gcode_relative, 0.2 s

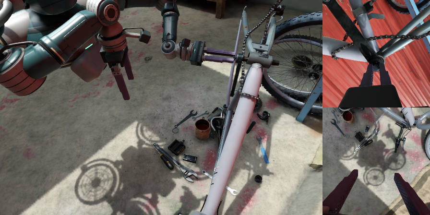R 292 38 694, 0 1 -100, 67 -74 -1, 80. L 440 379 661, 91 41 -2, -34 80 50, 13. Camera 729 -195 1095, -53 42 -73, 71 70 -12

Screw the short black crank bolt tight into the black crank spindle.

T2 G91 G1 X0.1 Y0.0 Z0.9 A23.1 B10.0 C1.1 S0.0
